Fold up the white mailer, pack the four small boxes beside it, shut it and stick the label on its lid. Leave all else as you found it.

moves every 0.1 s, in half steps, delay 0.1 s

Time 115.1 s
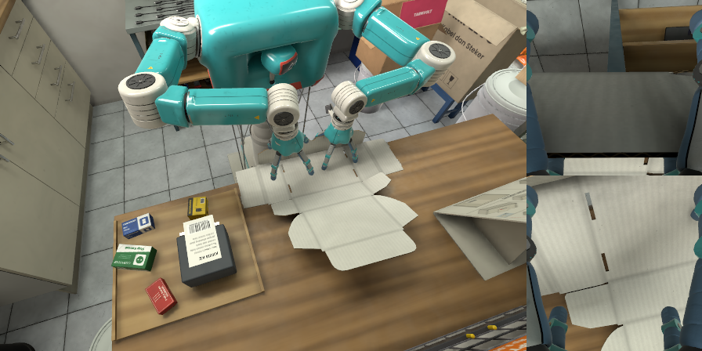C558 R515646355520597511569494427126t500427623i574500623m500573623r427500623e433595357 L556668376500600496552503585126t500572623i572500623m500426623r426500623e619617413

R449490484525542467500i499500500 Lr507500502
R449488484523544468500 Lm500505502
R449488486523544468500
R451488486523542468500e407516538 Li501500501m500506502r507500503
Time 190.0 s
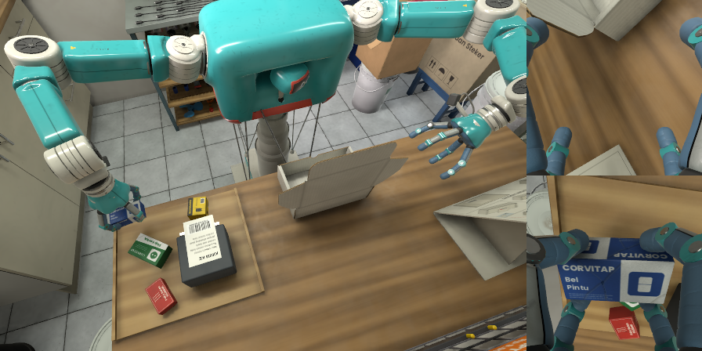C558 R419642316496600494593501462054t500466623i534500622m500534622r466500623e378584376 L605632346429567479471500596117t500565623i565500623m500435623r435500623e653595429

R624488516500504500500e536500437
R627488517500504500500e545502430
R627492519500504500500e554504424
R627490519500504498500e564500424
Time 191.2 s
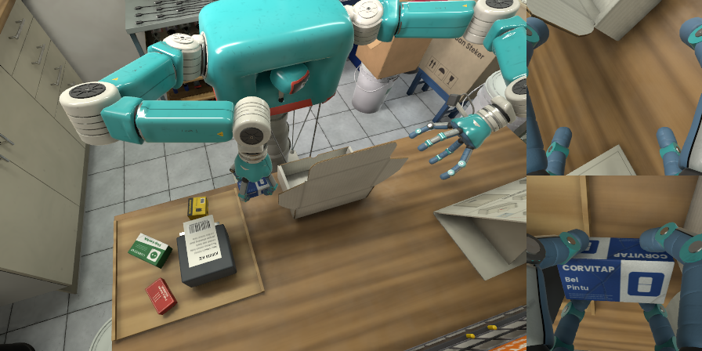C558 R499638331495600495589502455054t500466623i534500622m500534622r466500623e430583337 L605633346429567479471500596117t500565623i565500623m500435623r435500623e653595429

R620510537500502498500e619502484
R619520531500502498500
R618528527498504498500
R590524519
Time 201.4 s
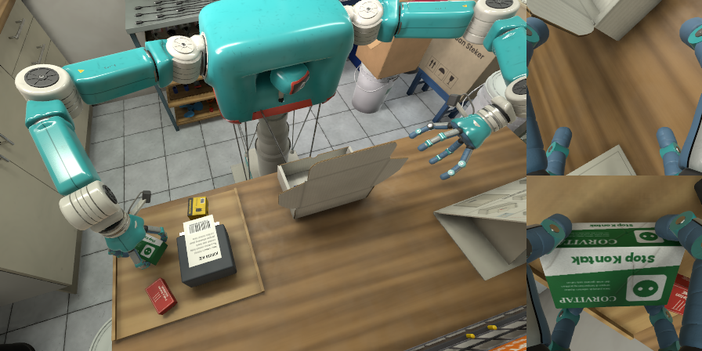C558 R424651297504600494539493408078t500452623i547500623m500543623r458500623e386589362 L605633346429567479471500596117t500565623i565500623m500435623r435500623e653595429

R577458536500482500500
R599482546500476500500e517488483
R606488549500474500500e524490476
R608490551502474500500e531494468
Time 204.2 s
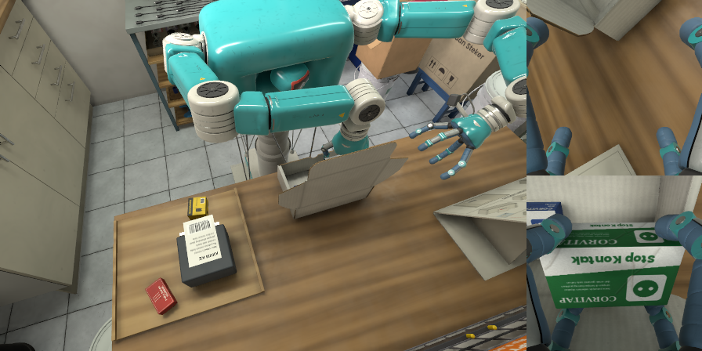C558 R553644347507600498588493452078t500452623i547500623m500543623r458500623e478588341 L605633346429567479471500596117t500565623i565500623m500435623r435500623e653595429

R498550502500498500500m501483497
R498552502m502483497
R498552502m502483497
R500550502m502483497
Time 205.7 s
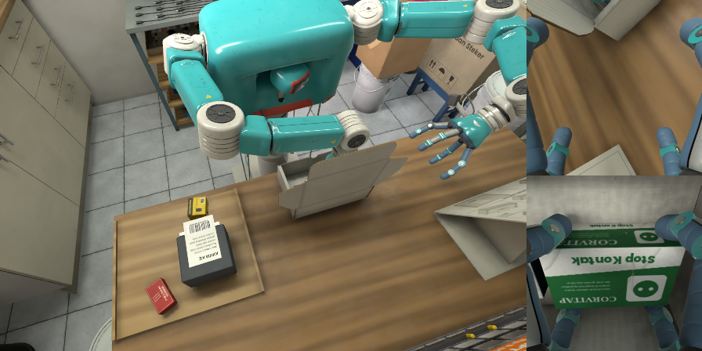C558 R552664347507600498588493453082t500450623i549500623m500546623r456500623e478599340 L605633346429567479471500596117t500565623i565500623m500435623r435500623e653595429

R500498500t500498500i502500500m500502500r498500500
Rt500497500i503500500m500503500r497500500
Rt500496500i504500500m500504500r496500500
Rt500496500i504500500m500507500r491500500
Rr493500500
Rt500501500i501500500m500503500r496500500
hold
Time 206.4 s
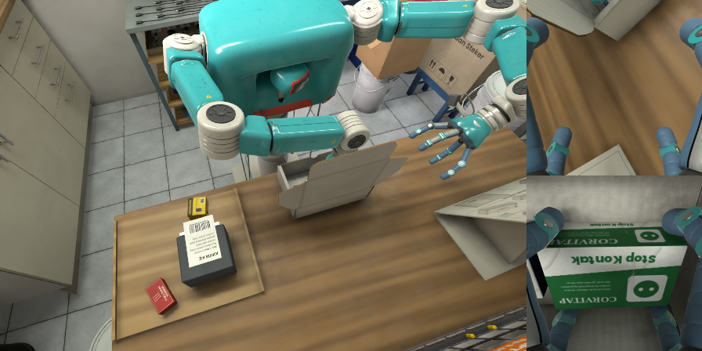C558 R552664347507600498588493453092t500446623i553500623m500551623r449500623e479599340 L605633346429567479471500596117t500565623i565500623m500435623r435500623e653595429

Ri499500500
hold
R500492502
R500480502e502484502
R498464502
R498440502
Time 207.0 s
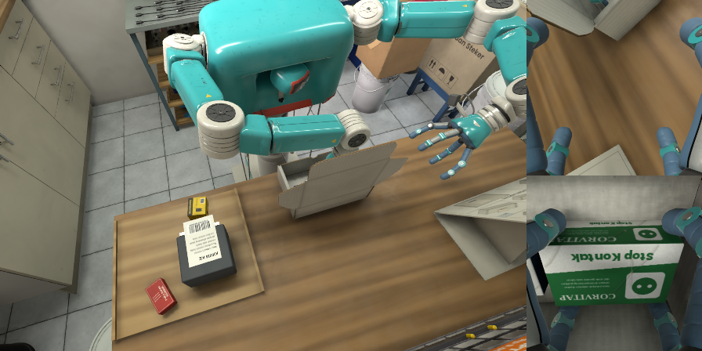C558 R553663347507600498588493453091t500448623i552500623m500552623r448500623e479598340 L605633346429567479471500596117t500565623i565500623m500435623r435500623e653595429

R498422500
R488420500
R469430495
R435450485500498500500e438468484
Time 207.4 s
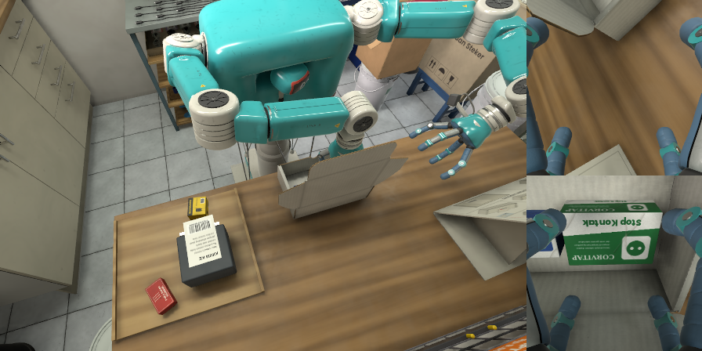C558 R551647346507600498588493453091t500448623i552500623m500552623r448500623e474588340 L605633346429567479471500596117t500565623i565500623m500435623r435500623e653595429

R403470478500496502500e405476477
R386482475500496502500
R384484475500496502500
R384482473498496502500
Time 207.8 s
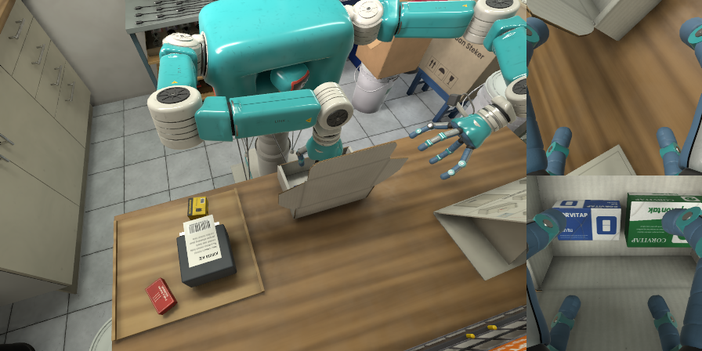C558 R533641342506600497589493455091t500448623i552500623m500552623r448500623e459585336 L605633346429567479471500596117t500565623i565500623m500435623r435500623e653595429

R384482473498494502500
R385486469500494502500e389496513
R387492464500494502500e390498521
R390496462498494502500e399500527
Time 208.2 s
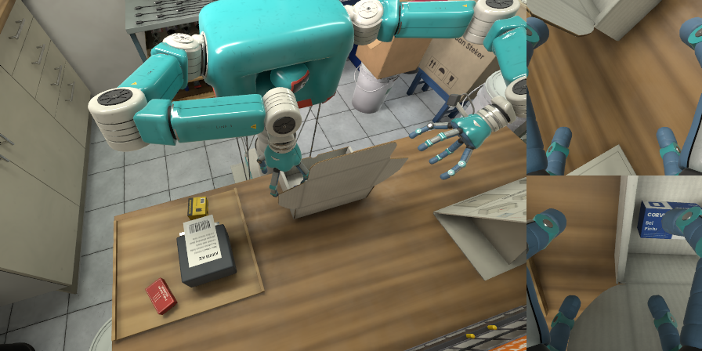C558 R505638334506600497591494459091t500448623i552500623m500552623r448500623e428584337 L605633346429567479471500596117t500565623i565500623m500435623r435500623e653595429

R389496458498494502500e406504532
R394500451498492502500e415502537
R399502442499492504500e427506535
R406504433497490505500e444508530
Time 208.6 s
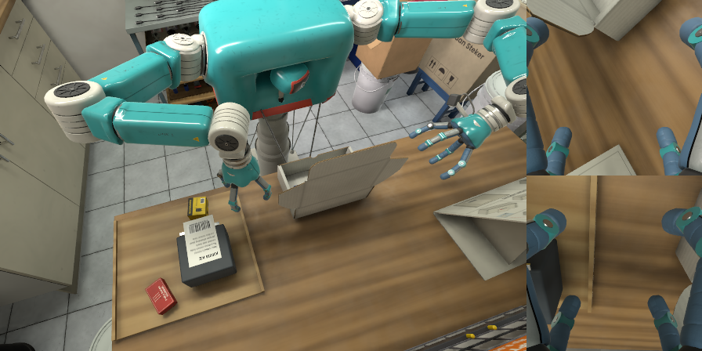C558 R485638325505600496593494464091t500448623i552500623m500552623r448500623e413584342 L605633346429567479471500596117t500565623i565500623m500435623r435500623e653595429

R410506424497488505500
R414508421497486505500
R413508419497486505500
R414508421497486505500
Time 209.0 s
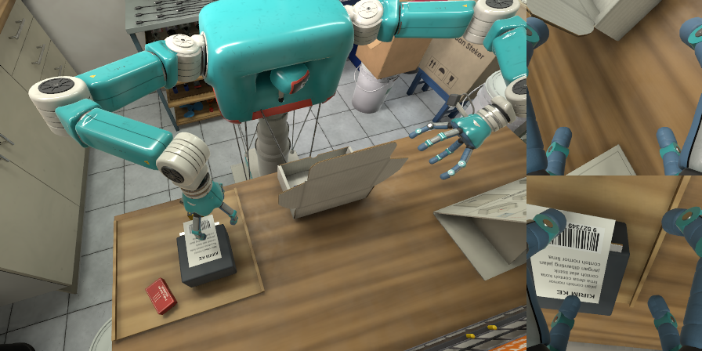C558 R464640306502600494596496473091t500448623i552500623m500552623r448500623e401587348 L605633346429567479471500596117t500565623i565500623m500435623r435500623e653595429

R414508421497486505500
R414508421496486503500
R413508419496488503500
R414508421495488505500e511510490
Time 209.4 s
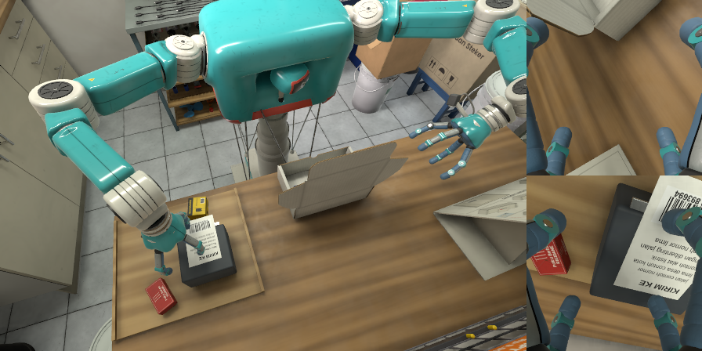C558 R448642291501600493598497482091t500448623i552500623m500552623r448500623e400590349 L605633346429567479471500596117t500565623i565500623m500435623r435500623e653595429

R421508428495486505500e518506485
R452502455e512508490
Re504504497
hold
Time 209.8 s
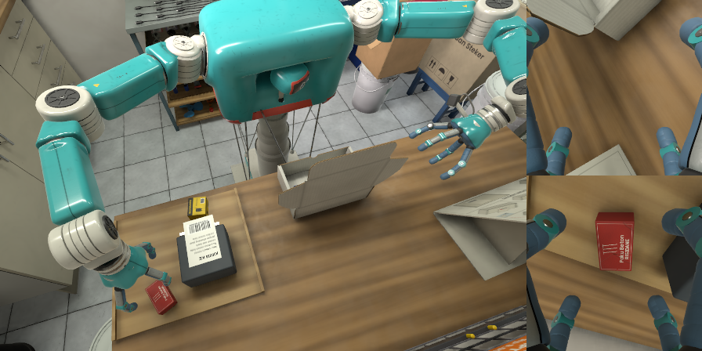C558 R433644276500600490599499490091t500448623i552500623m500552623r448500623e403592346 L605633346429567479471500596117t500565623i565500623m500435623r435500623e653595429

R500496502
hold
R502502500t500504500i496500500m500496500r504500500
R509520492t500505500m500495500r505500500
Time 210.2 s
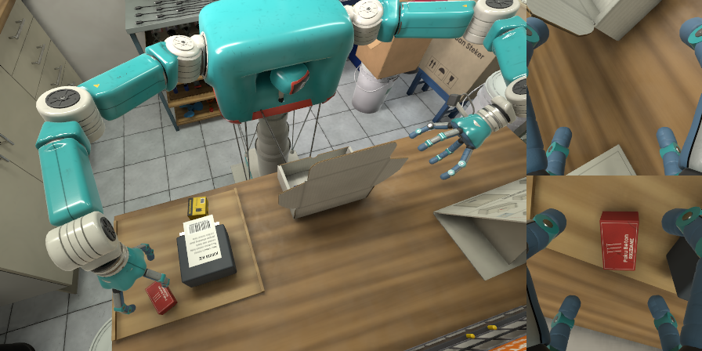C558 R432644275500599490599499490091t500448623i552500623m500552623r448500623e403592346 L605633346429567479471500596117t500565623i565500623m500435623r435500623e653595429

R517542481500498500500i495500500
R520554476i495500500m500495500r505500500
R520556476500498502500t500502500i495500500m500495500r505500500
R512560488i495500500m500495500r505500500
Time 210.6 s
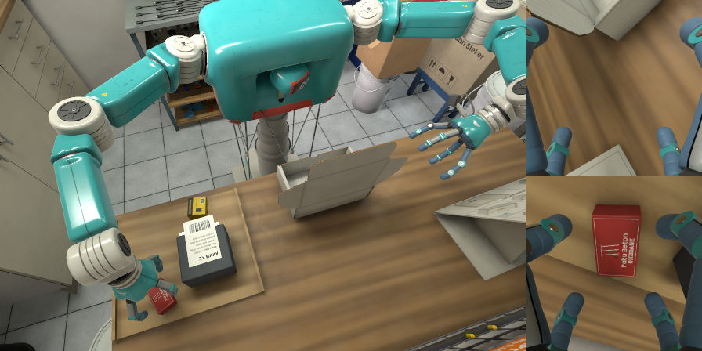C558 R437656270499600490600500491080t500453623i546500623m500546623r454500623e409598342 L605633346429567479471500596117t500565623i565500623m500435623r435500623e653595429

R504560497t500503500i495500500m500495500r505500500
R498538500t500505500i495500500m500495500r505500500
Rt500505500i495500500m500495500r505500500
R502496502t500505500i495500500m500495500r505500500
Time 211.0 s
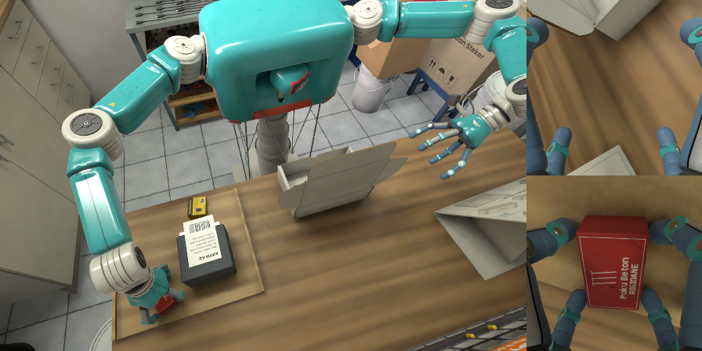C558 R437665270499600490600500491071t500456623i541500623m500541623r459500623e410602341 L605633346429567479471500596117t500565623i565500623m500435623r435500623e653595429

Rt500505500i495500500m500495500r505500500
Rt500505500i495500500m500495500r505500500
Rt500505500i495500500m500499500r500500499
Rt500502500i496500499m500496499r504500499
Rt500506498i489500497m500489497r512500497
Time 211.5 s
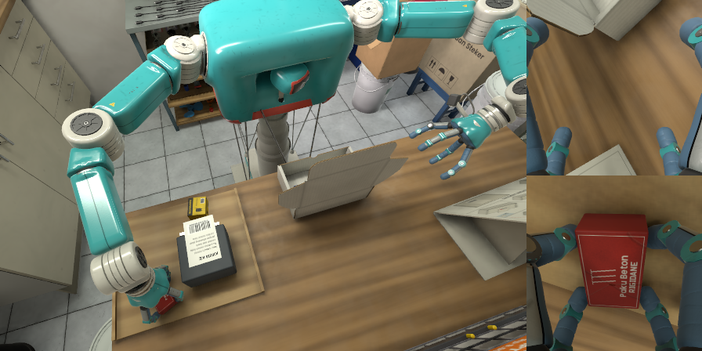C558 R437664270499600490600500491061t500462623i536500623m500536623r463500623e410602341 L605633346429567479471500596117t500565623i565500623m500435623r435500623e653595429

Rt500511497i483500495m500482495r519500495
Rt500512497i483500495m500482495r519500495
hold
Rr517500496
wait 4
R500494502
hold
hold
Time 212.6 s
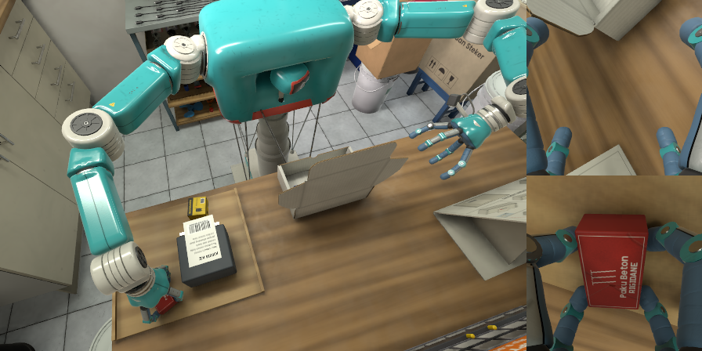C558 R437664270499600490600500491058t500463623i535500623m500535623r464500623e410602341 L605633346429567479471500596117t500565623i565500623m500435623r435500623e653595429

hold
R500484502
R500470502
R500462502
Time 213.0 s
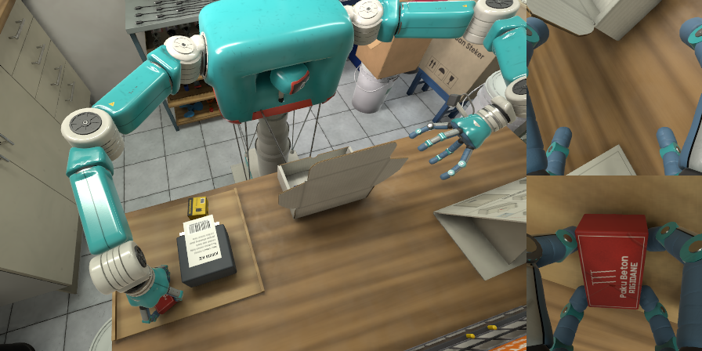C558 R437662270499600490600500491058t500463623i535500623m500535623r464500623e410601341 L605633346429567479471500596117t500565623i565500623m500435623r435500623e653595429

R498454502
R498424502e501462504 Le500502500
R503396508500496500500
R531418539500480500500
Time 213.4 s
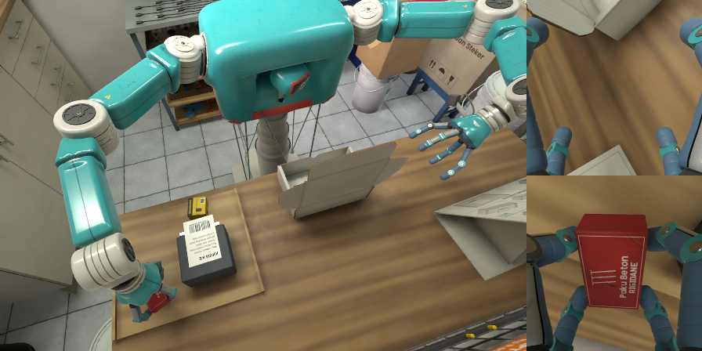C558 R437650270499600490600500491058t500463623i535500623m500535623r464500623e410597341 L605633346429567479471500596117t500565623i565500623m500435623r435500623e653595429

R557458576500464500500
R571484596500454500500
R575488599500452498500
R578488601502450500500e481484517
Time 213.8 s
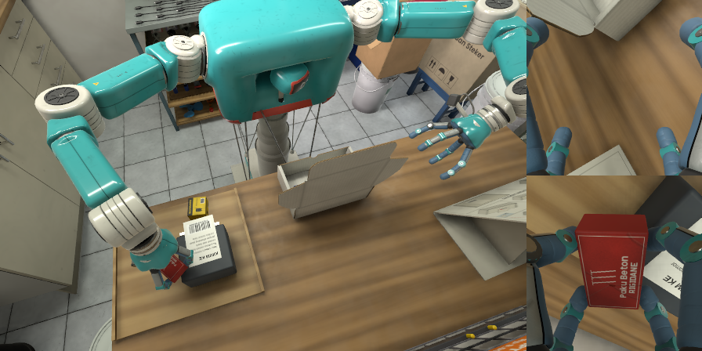C558 R449641286502599490598500518058t500463623i535500623m500535623r464500623e403591346 L605633346429567479471500596117t500565623i565500623m500435623r435500623e653596429

R578488601502450500500e491486510
R580488600502450500500e497490505
R578488601502450500500e508492497
R578488601502450500500e515490491
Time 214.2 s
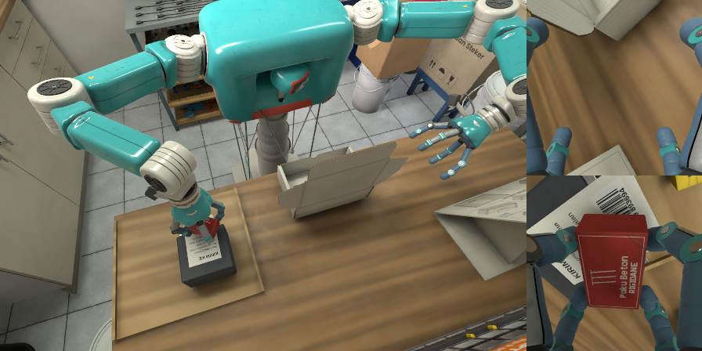C558 R465640307505600491585500553058t500463623i535500623m500535623r464500623e401588348 L605633346429567479471500596117t500565623i565500623m500435623r435500623e653596429

R579488598500452500500e526494484
R588490587500460498500e546496472
R595492573502470500500e563496463
R605494559502480500500e586496457
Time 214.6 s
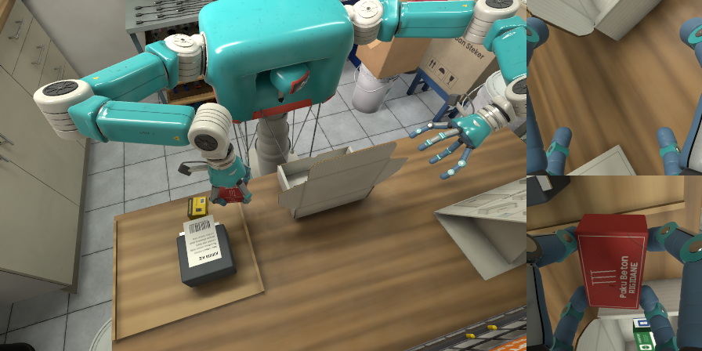C558 R486638329508600494562500579058t500463623i535500623m500535623r464500623e411586343 L605633346429567479471500596117t500565623i565500623m500435623r435500623e653595429

R614496552500486500500e604494458
R617500545500490500500
R618504539500490500500
R618508529500492498500
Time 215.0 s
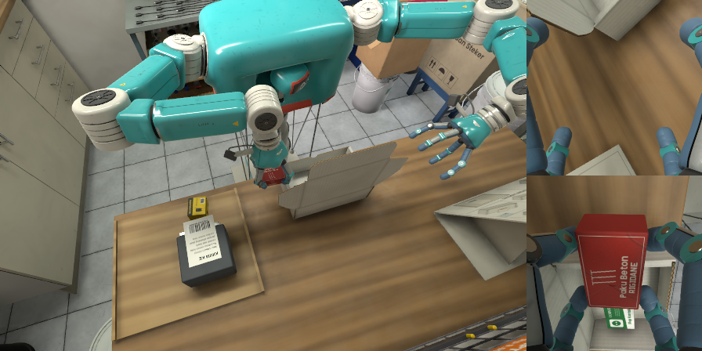C558 R507638338508600495555500583058t500463623i535500623m500535623r464500623e429585337 L605633346429567479471500596117t500565623i565500623m500435623r435500623e653596429

R619514523500494498500
R621516522500494500500e624510501
R621518520498492500500e620506512
R619518521498492498500
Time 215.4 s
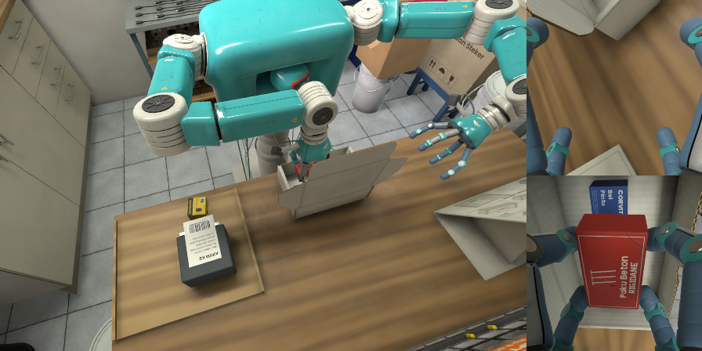C558 R533642343508600496551500586058t500463623i535500623m500535623r464500623e455588335 L605633346429567479471500596117t500565623i565500623m500435623r435500623e653596429

R611516520500494498500
R571508512500496498500
hold
hold
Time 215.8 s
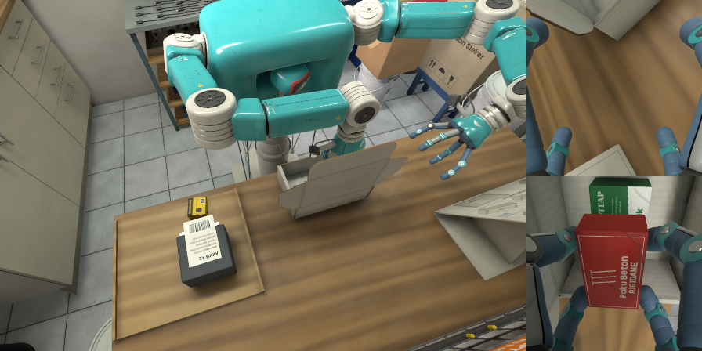C558 R552645347509600496547500588058t500464623i535500623m500535623r464500623e477590340 L605633346429567479471500596117t500565623i565500623m500435623r435500623e653596429

hold
Ri484501496m499483496r517501496
Ri484501496m499483496r517501496
R502504502i484501495m499484495r517501495
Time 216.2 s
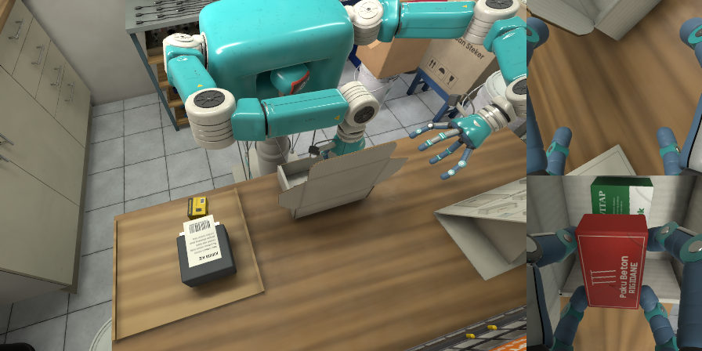C558 R552645347509600496547500588058t500463623i535500623m500535623r464500623e476590340 L605633346429567479471500596117t500565623i565500623m500435623r435500623e653596429

R509518503i484501495m499484495r517501495
R509532505500498500500i484501495m499484495r517501495
R505538503i484501495m499484495r517501495
R500534502i484501495m499484495r517501495
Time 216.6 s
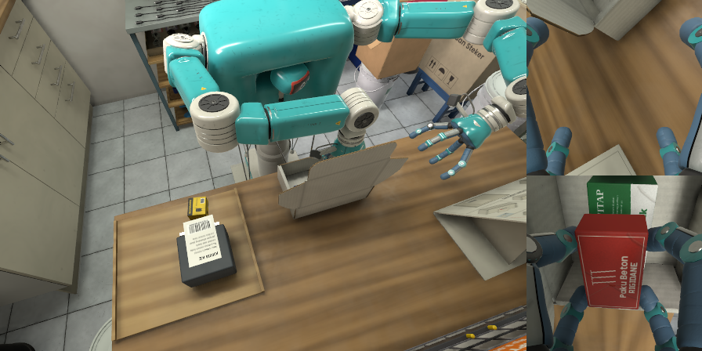C558 R554652347509600496547499589058t500463623i534500623m500535623r464500623e478594340 L605633346429567479471500596117t500565623i565500623m500435623r435500623e653596429

R498524502i484501495m499484495r517501495
R498516502i484501496m499484496r517501496
R498512502i484501496m498484496r517501496
R500506502i484501495m498484495r517501495
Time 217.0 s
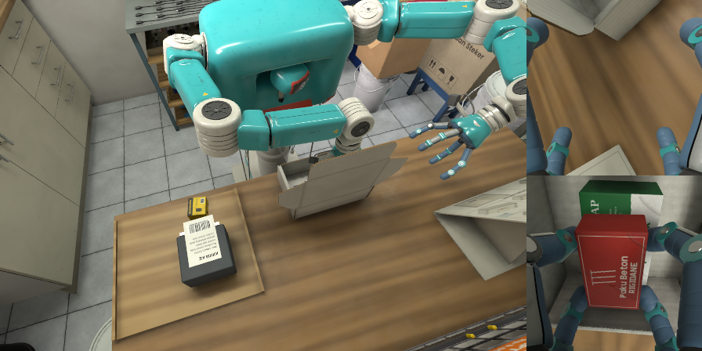C558 R554656347509600496547499588058t500463623i534500623m500535623r464500623e478597340 L605633346429567479471500596117t500565623i565500623m500435623r435500623e653596429

Ri484501495m498484495r517501495
R500498500i484502495m498484495r517502495
Ri484502496m498484496r517502496
Ri484502496m498484496r517502496
Rt500505499i492501498m499492498r509501498
Rt500499500i499500500m500499500r501500500
Rt500498500i501500500m500501500r499500500
Rt500498500i502500500m500502500r498500500
Rt500497500i503500500m500503500r497500500
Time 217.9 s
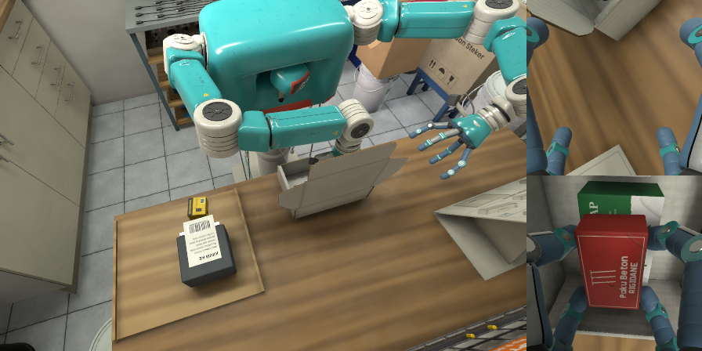C558 R554657347509600496547499588063t500461623i537500623m500537623r462500623e478597340 L605633346429567479471500596117t500565623i565500623m500435623r435500623e653596429

Rt500492500i510500500m500509500r492500500
Rt500488500i515500500m500515500r486500500
Rt500492500i512500500m500512500r490500500
Ri506500500m500506500
Rm500501500r499500500
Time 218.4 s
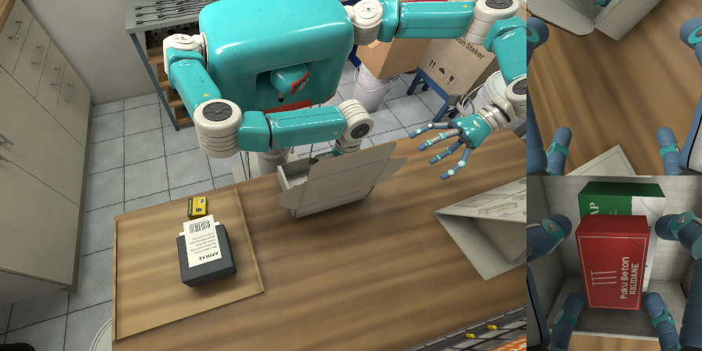C558 R554657347509600496547499588086t500450623i550500623m500550623r451500623e478598340 L605633346429567479471500596117t500565623i565500623m500435623r435500623e653596429

hold
R498496502
R498486502
R500472502
R498452502e498470502
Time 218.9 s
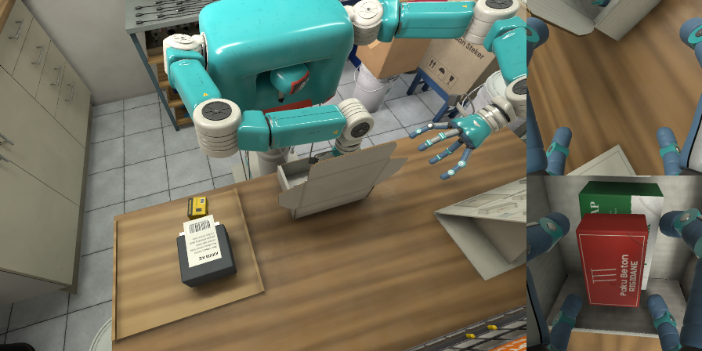C558 R554656347509600496547499588087t500450623i550500623m500550623r450500623e478597340 L605633346429567479471500596117t500565623i565500623m500435623r435500623e653596429

R494430501e492456503
R465430496500502500500
R417454490500506500500
R384476483500508500500
